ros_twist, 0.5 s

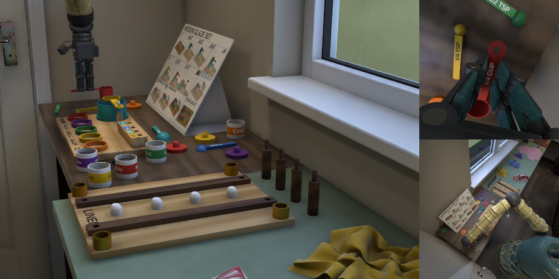R 698 162 74, 0 0 -100, 14 99 0, 17. Base. Camera 89 -1734 497, 47 83 -30, 87 -50 0

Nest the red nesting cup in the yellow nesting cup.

twist: {linear: {x: -0.008, y: -0.192, z: 0.092}, angular: {x: 0.00, y: -0.01, z: 0.92}}
gripper: {position: 0.010}
cmd_vel: {linear: {x: 0.000, y: 0.000}, angular: {z: 0.000}}
